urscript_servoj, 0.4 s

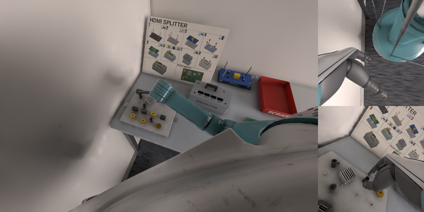R joints 17 17 -31 110 -14 -96 76, 460 -204 894, 10 10 -99, 70 -71 0, 11, tips 15 28 125, 15 65 126, 6 44 74. L joints -34 10 -6 80 9 -49 3, -22 256 595, -71 0 -70, -70 3 71, 96, tips 15 12 123, 21 -106 124, 4 -106 125. Torso joints 387. Base. Head -26 57. Camera 106 -30 1430, 49 -23 -84, -43 -90 0
servoj([0.2963, 0.2929, -0.5405, 1.9261, -0.2363, -1.6832, 1.3264]) # right
rq_move(225) # right
set_thumb([0.015, 0.028, 0.125]) # right
set_index([0.015, 0.065, 0.126]) # right
set_middle([0.006, 0.044, 0.074]) # right
servoj([-0.5980, 0.1740, -0.1060, 1.3952, 0.1530, -0.8560, 0.0581]) # left
rq_move(0) # left
set_thumb([0.015, 0.012, 0.123]) # left
set_index([0.021, -0.106, 0.124]) # left
set_middle([0.004, -0.106, 0.125]) # left
set_torso([0.387])
set_base([0.000, 0.000, 0.0000])
set_head([-0.4453, 1.0012])

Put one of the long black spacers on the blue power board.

servoj([0.2806, 0.2930, -0.5450, 1.8960, -0.2453, -1.6413, 1.3431]) # right
rq_move(224) # right
set_thumb([0.016, 0.029, 0.125]) # right
set_middle([0.006, 0.043, 0.074]) # right
set_head([-0.4427, 1.0012])
